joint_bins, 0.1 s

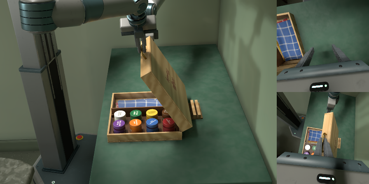R joints 106 65 -110 122 -67 62 -55, 480 -236 1134, -6 46 -88, 97 23 5, 8. L joints 73 25 -100 120 68 -83 111, 441 59 928, 0 0 -100, -23 97 0, 80. Torso joints 848. Base. Camera 810 -1516 1751, -23 82 -52, 97 24 -5

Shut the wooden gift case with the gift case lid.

126 132 127 134 122 125 130 11 128 128 128 128 128 128 128 159 128 128 128 128
